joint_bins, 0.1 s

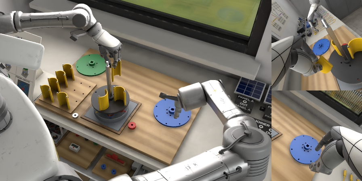R joints 79 28 -90 72 -106 33 -142, 655 89 140, -10 14 -98, 82 57 0, 23, tips 14 23 134, 17 78 136, 7 47 80, -11 44 71. L joints 21 76 -24 111 99 -54 -33, 560 390 209, 3 -7 -100, -52 85 -7, 0, tips 18 -44 134, 18 -58 135, 7 -48 68, -11 -47 60. Torso joints 826. Camera 39 -471 1086, 42 56 -72, 80 -60 0

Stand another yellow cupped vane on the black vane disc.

128 128 128 128 128 128 128 56 128 128 128 128 128 128 128 128 128 128 128 128 122 128 125 137 108 137 151 0 128 128 128 128 128 128 128 128 128 128 128 128 128
